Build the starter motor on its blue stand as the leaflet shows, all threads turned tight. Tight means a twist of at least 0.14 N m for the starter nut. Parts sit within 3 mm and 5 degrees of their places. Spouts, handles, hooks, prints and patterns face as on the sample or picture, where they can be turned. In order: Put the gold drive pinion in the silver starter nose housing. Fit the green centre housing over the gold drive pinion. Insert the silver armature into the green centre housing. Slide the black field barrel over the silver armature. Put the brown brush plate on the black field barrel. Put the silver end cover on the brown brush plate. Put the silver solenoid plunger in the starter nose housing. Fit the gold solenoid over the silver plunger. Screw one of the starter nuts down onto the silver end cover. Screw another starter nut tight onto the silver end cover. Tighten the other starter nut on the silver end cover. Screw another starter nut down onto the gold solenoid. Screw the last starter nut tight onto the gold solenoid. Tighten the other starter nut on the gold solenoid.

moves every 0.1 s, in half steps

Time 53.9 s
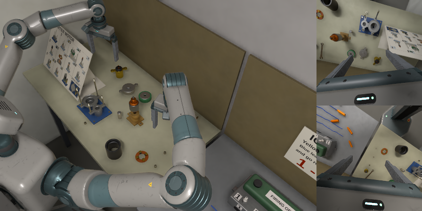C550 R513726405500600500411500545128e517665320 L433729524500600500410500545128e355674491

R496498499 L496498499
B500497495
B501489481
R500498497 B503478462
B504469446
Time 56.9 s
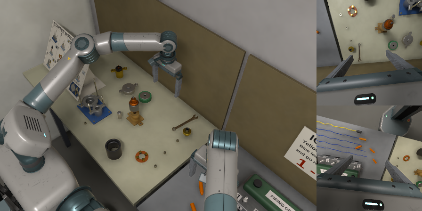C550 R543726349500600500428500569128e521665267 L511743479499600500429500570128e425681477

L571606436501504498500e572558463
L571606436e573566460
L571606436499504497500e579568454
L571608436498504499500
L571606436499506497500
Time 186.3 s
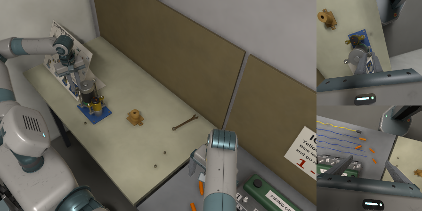C550 R543726350500600500428500569128e521665267 L397757493500600500416500446020e314702495

hold
L498500499
L498500499500508500480
L498500499500546500500
L498500499500590500500
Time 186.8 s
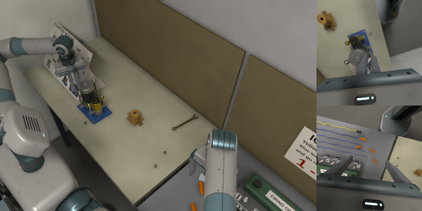C550 R543726350500600500428500569128e521665267 L397757493500600500411500454012e314702495

L498500499500626500500
L498500499500642500500e501504503
L498500499500650500500
L496500498500652500500
L496500498500654500500
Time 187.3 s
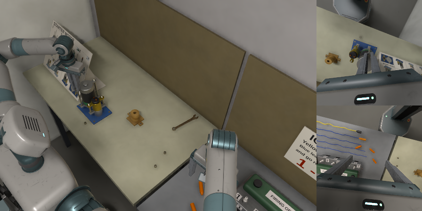C550 R543726350500600500428500569128e521665267 L397757493500600500410500544012e314704496

L496500498500654500500
L496500498500654500500e504504502
L496500498498654499500
L496500498498654499500
L496500498500654500500
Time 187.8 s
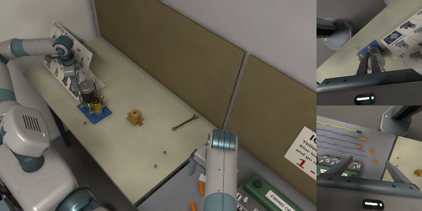C550 R543726350500600500428500569128e521665267 L397757493500600500479500598012e314705496

L496500498500654500500e505506503
L496500498500654500500
L496500498500654500500
L496500498500654500500
L496500498500654500500e504504502
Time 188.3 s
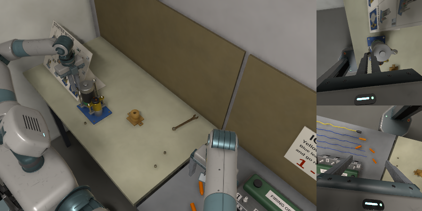C550 R543726350500600500428500569128e521665267 L397757493500600500578500563012e314707497

L496500498500654500500
L498500499500654500500
L498500499500654500500
L498500499500654500500e505504503
L498500499500654500500
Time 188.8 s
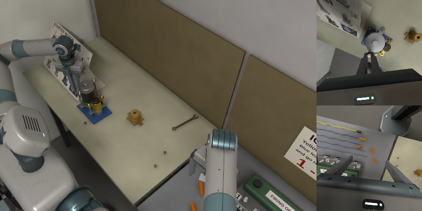C550 R543726350500600500428500569128e521665267 L397757493500600500595500467012e315708497

L498500499500654500500
L498500499500654500500
L498500499500654500500e505504503
L498500499500646500500
L498498499500610500500
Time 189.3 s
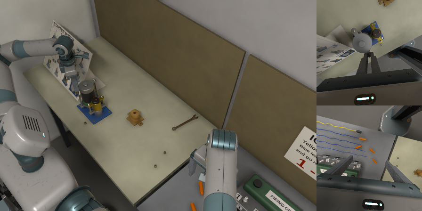C550 R543726350500600500428500569128e521665267 L397757493500600500525500403012e315709497

hold
hold
hold
hold
hold
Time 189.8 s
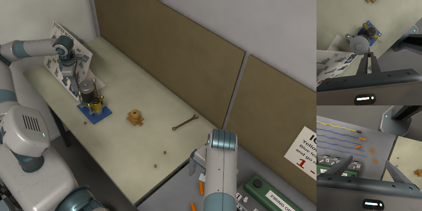C550 R543726350500600500428500569128e521665267 L397757493500600500505500400012e315710498

L498500499500456500510
L498500499500410500508
L498500499500372500500e496492498
L499498497500356500500
L497498496500350500500
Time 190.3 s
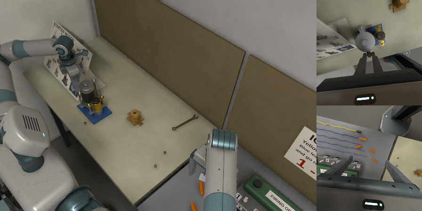C550 R543726350500600500428500569128e521665267 L397757493500600500563500422020e315709497

L497498496500348500500
L496498498500346500500e501492498
L498498499500346500500
L498498499500346500500
L499498497500346500500
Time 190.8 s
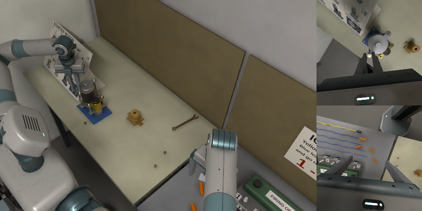C550 R543726350500600500428500569128e521664267 L397757493500600500599500511020e314708497

L499500497500346500500e501490498
L498498499500346500500
L498498499499346502500
L498498499499346502500
L498498499499346502500e503490499
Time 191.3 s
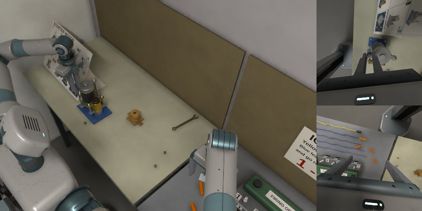C550 R543726350500600500428500569128e521665267 L397757493500600499544501590020e314707497

L498498499502346501500
L499498497502346501500
L499498497500346500500
L499498497500346500500e501490498
L498498499500346500500
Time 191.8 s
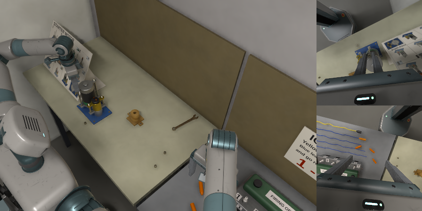C550 R543726350500600500428500569128e521665267 L397757493500600500447500585020e314705496

L498498499500346500500
L498498499500346500500
L499498497500346500500e501490498
L499498497500346500500
L499498497500346500500
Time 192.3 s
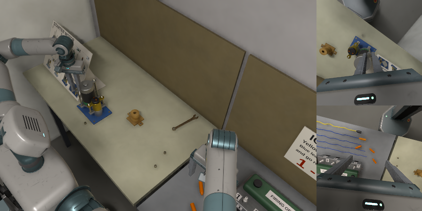C550 R543726350500600500428500569128e521665267 L397757493500600500400500501020e314704496

L498498499500354500500
L498500499500390500500
hold
hold
hold
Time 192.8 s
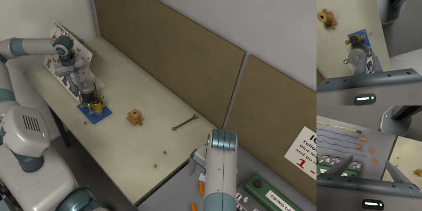C550 R543726350500600500428500569128e521665267 L397757493500600500416500446020e314703496

hold
hold
L499498497500544500480e502496501
L499498497500590500500
L499498497500628500500
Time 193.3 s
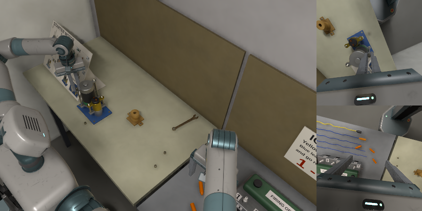C550 R543726350500600500428500569128e521665267 L397757493500600500409500460012e314703496

L499498497500644500500e503506504
L499498497500650500500
L499498497500652500500
L499498497500654500500e501504503
L499498497498654499500
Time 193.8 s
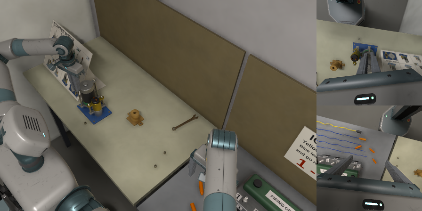C550 R543726350500600500428500569128e521665267 L397757493500600500415500552012e314705496

L499498497498654499500
L499498497498654499500
L499498497498654499500e504502502
L497498496498654499500
L497498496500654500500
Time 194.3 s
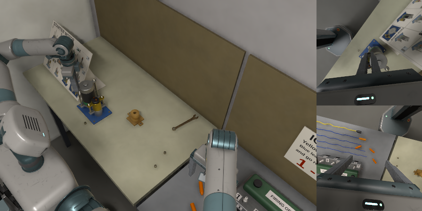C550 R543726350500600500428500569128e521665267 L397757493500600500509500600012e314706496

L497498496500654500500
L497498496500654500500
L496498498500654500500e504504502
L496498498500654500500
L496498498500654500500
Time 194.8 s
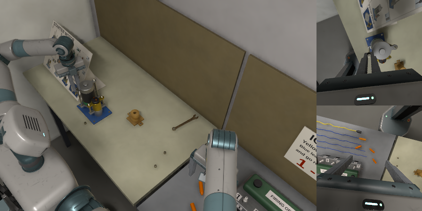C550 R543726350500600500428500569128e521664267 L397757493500600500589500546012e314707497

L496498498500654500500
L496498498500654500500e504504502
L498498499500654500500
L498498499500654500500
L498498499500654500500
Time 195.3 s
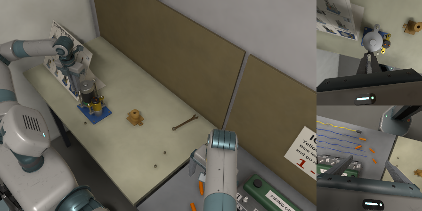C550 R543726350500600500428500569128e521664267 L397757493500600500586500449012e315708497

L498498499500654500500e504504502
L496498498500654500500
L496498498500646500500
L496498498500610500500
hold
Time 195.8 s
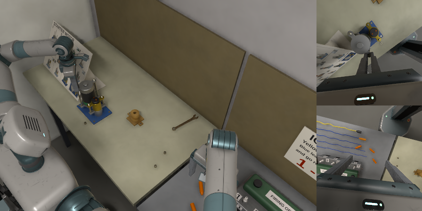C550 R543726350500600500428500569128e521665267 L397757493500600500513500401012e315710497

hold
hold
hold
hold
L498498499500454500510
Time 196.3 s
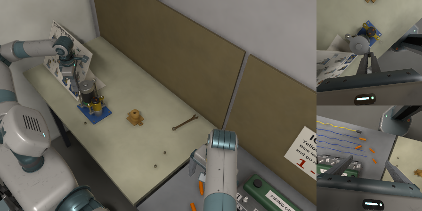C550 R543726350500600500428500569128e521665267 L397757493500600500505500400015e315710497

L498498499500406500508e503490499
L499498497500366500500
L499498497500348500500
L499498497500342500500
L498498499500340500500e503492499
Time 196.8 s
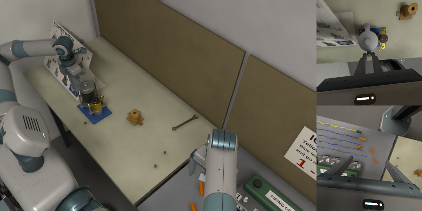C550 R543726350500600500428500569128e521665267 L397757493500600500572500431020e315709497

L498498499500340500500
L498498499500340500500
L499498497500340500500e503490499
L499498497500340500500
L499498497500340500500
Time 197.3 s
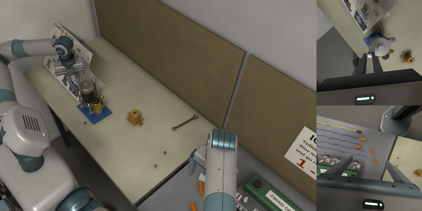C550 R543726350500600500428500569128e521665267 L397757493500600500592500538020e314707497

L498498499500340500500
L498498499500340500500e501490498
L498498499500340500500
L498498499500340500500
L499498497500340500500
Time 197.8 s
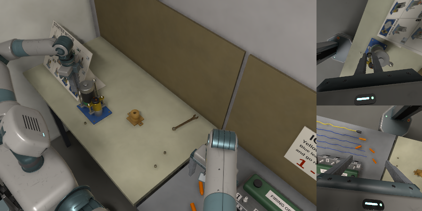C550 R543726350500600500428500569128e521664267 L397757493500600500524500597020e314706496

L498500499500340500500e501490498
L498500499500340500500
L498498499500340500500
L499498497500348500500
L499498497500386500500
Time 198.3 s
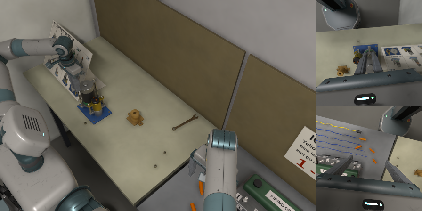C550 R543726350500600500428500569128e521664267 L397757493500600500422500563020e314705496

hold
hold
hold
hold
hold
L498498499500542500480e503494499
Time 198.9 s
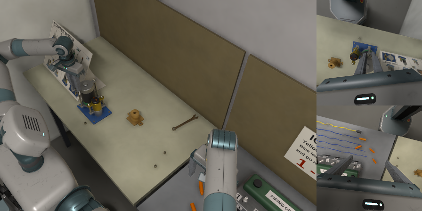C550 R543726350500600500428500569128e521664267 L397757493500600500411500546020e314705496

L498498499500584500500
L498498499500622500500
L498498499500638500500
L498498499500644500500e505504503
L498498499500644500500
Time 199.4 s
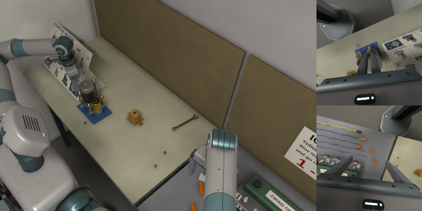C550 R543726350500600500428500569128e521665267 L397757493500600500452500588012e314706496

L498498499500646500500
L498498499500646500500
L498498499500646500500e505504503
L499498497500646500500
L499498497500646500500
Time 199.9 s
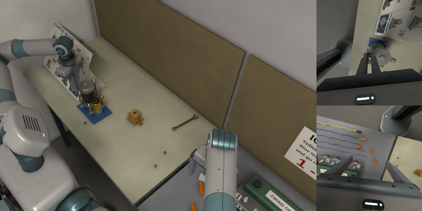C550 R543726350500600500428500569128e521665267 L397757493500600500552500586012e314707497

L499498497500646500500
L499498497500646500500e504502502
L499498497500646500500
L499498497500646500500
L497498496500646500500
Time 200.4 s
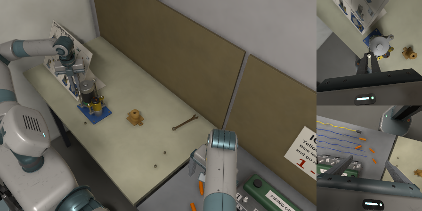C550 R543726350500600500428500569128e521665267 L397758493500600500600500507012e314708497

L497498496500646500500e504504502
L497498496500646500500
L496498498500646500500
L496498498500640500500
L496498498500604500500
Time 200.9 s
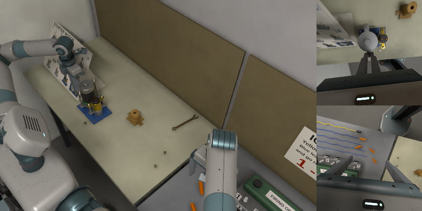C550 R543726350500600500428500569128e521665267 L398758493500600500564500423012e315709497

L496498498500562500500
L496498498500528500500
hold
hold
hold
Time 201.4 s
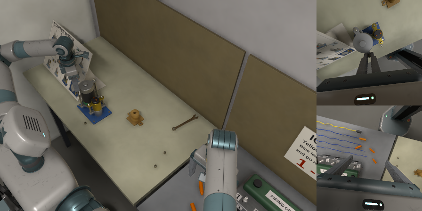C550 R543726350500600500428500569128e521665267 L398758493500600500540500408012e315710497

hold
L496498498500498500520
hold
hold
hold
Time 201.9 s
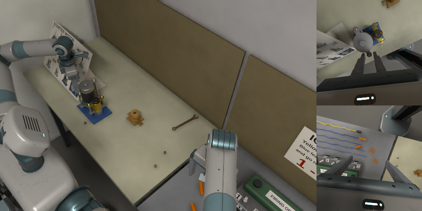C550 R543726350500600500428500569128e521665267 L397757493500600500540500408032e315710497

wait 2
L498494499
L498478499
L499462497e511480501
L499462497
hold
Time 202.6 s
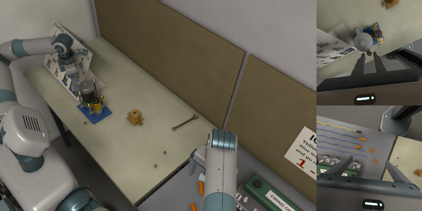C550 R543726350500600500428500569128e521665267 L397754493500600500541500409032e315708497

hold
hold
hold
hold
R499496497 L498496499
R499490497e501490503 L498488499e504488502
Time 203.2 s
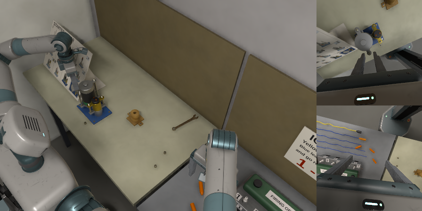C550 R543726350500600500428500569128e521665267 L397752493500600500541500409032e315707497

R499478497e501478503 L498476499e504476502
R498464499e503464504 L498462499e504462502
R498450499e503450504 L499450497e504450502
R498438499e500440504 L499438497e504442502
R498426499e497434505 L499428497e506436501
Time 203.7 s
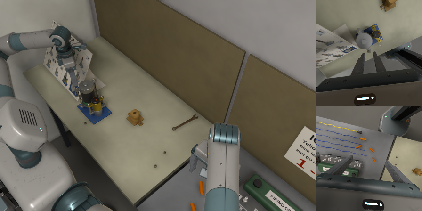C550 R543718350500600500428500569128e521658267 L397744493500600500541500409032e315701497

R499430497e498436504 L498432499e505438503
R497432496e500436504 L498432499e505438503
R497436496e501438503 L498436499e504438502
R498438499e501438503 L498436499e504438502
R498440499e503440504 L499440497e504440502
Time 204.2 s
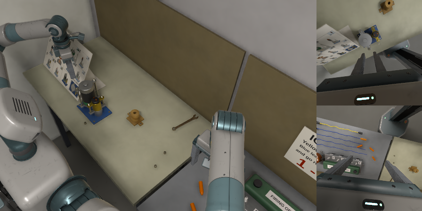C550 R543705350500600500428500569128e521646268 L397732493500600500541500409032e316689497

R498440499e503438504 L499440497e504440502
R499434497e501436503 L499436497e504436502
R499436497e501436503 L498436499e504436502
R499436497e501436503 L498436499e502436501
R498438499e501436503 L496438498e504438502
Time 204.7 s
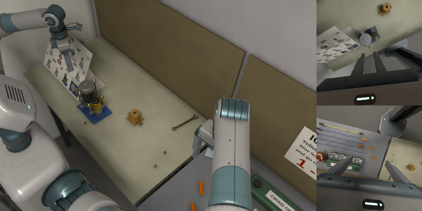C550 R543693350500600500428500569128e521634268 L397720493500600500541500409032e316677497

R498436499e500436504 L498436499e504436502
R496440498e501438503 L498440499e504440502
R497440496e501438503 L499438497e504438502
R497438496e501438503 L499438497e504438502
R499436497e503438504 L497436496e504438502
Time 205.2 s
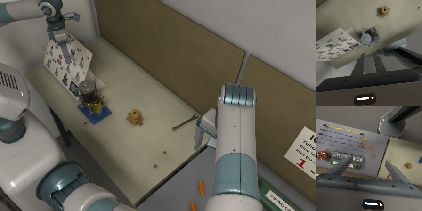C550 R543683350500600500428500569128e521623267 L397710493500600500541500409032e316665497

R498436499e502436505 L496436498e504438502
R498438499e503438504 L496438498e504438502
R498448499e504440502 L498446499e502440501
R498460499e504452502 L498458499e502450501
R497474496e504468502 L499474497
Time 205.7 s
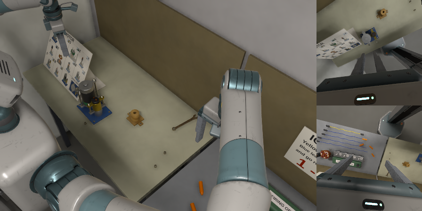C550 R543672350500600500428500569128e521611267 L397699493500600500541500409032e315654497

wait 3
R498496499
hold
hold
L500500496
L515512485500490500500
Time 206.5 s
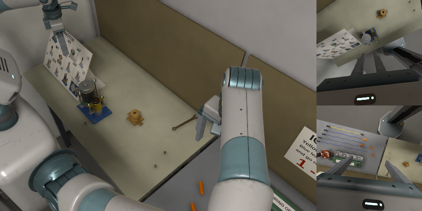C550 R543671350500600500428500569128e521610267 L397697493500600500541500409032e315652497

L532528470500478500500
L551546455500464500500
L563556445500456500500
L570564437500452500500
L572566437500450500500
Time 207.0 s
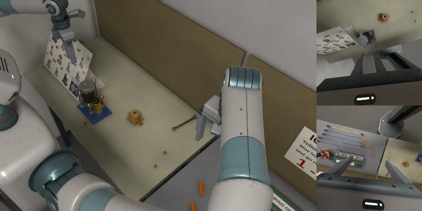C550 R543671350500600500428500569128e521610267 L405704487500600500556500417032e324652501

L571568434500448500500e590494527
L573566435500448500500
L571566434498448499500
L573566435499448497500
L571568434499448497500
